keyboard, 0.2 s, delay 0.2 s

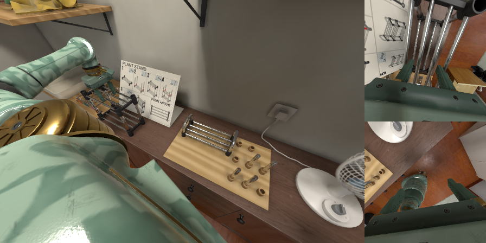R 433 327 -123, -1 100 0, 56 0 -83, 110. L -380 380 512, 1 100 0, -49 1 -87, 57. Base. Head 46 49. Camera 1379, 0 75 66, 100 0 0

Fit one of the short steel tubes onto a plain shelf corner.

L> d27 r29 s8 q3 l1
